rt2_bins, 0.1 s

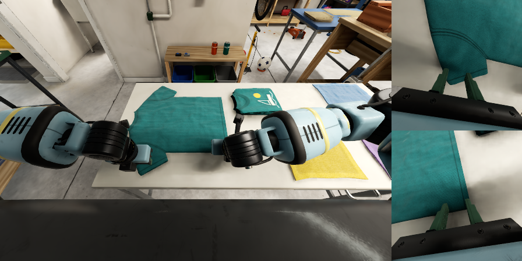R 424 -106 857, 49 0 -87, 0 -100 0, 40. L 361 190 857, 17 0 -99, 1 -100 0, 39. Base. Head 0 55. Camera 184 0 1304, 57 0 -82, 0 -100 0

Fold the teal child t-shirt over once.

0 128 128 128 128 128 128 163 128 128 128 128 128 128 164 128 128 128 128 128
